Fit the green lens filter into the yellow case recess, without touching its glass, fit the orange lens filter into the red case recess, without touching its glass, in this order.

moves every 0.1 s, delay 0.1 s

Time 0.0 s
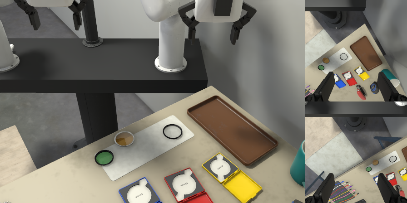C542 R445589414500600500600500500089e366533486 L537595409500600500600500500089e497535508

hold
L496501498500501500500
L490503494500504500500
L479507488500508500500
L471510482500511500500
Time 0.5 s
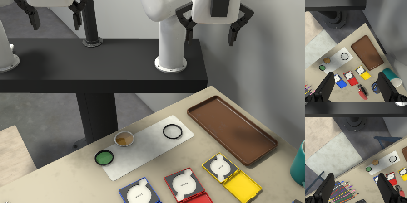C542 R445589414500600500600500500089e366533486 L535596408500600500600500496089e497535508

L461514477500514500500
L455517473500516500492
L452521471500516500500
L451523470500516500485
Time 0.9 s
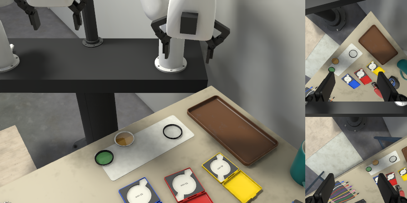C542 R445589414500600500600500500089e366533486 L519602398500600500597500477083e501534504

L452525471499517500500
L452526472499517500490
L454528472499517500500
L454531472499517500500
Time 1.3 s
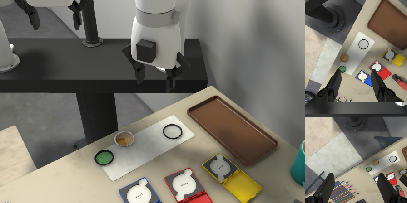C542 R445589414500600500600500500089e366533486 L500611387500600501590500456064e509532494

L455534473499517500500
L457536474499517500500
L460540475499517500500
L463543477499517500500
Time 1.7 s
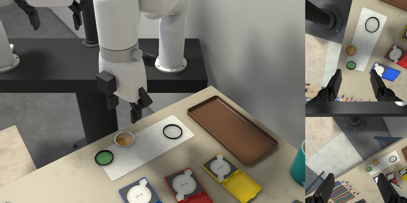C542 R445589414500600500600500500089e366533486 L483625377500600501577500436064e522534474

L470545482500517500500
L478543486499517500500e506523463
L487537491499515500500e505518473
L494529495499513500500
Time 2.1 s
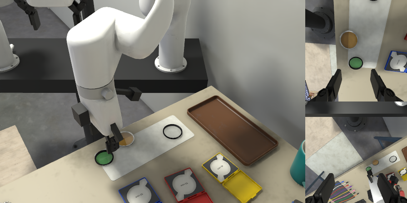C542 R445589414500600500600500500089e366533486 L472641370500600501560501420064e527544455

L498518498499509500500
L501512499499505500500
L501507500500502500500
hold
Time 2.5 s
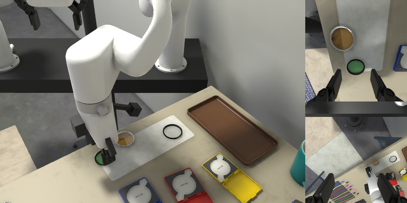C542 R445589414500600500600500500089e366533486 L471648369500600500551500414064e528548450

hold
hold
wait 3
L500503500
L500506501
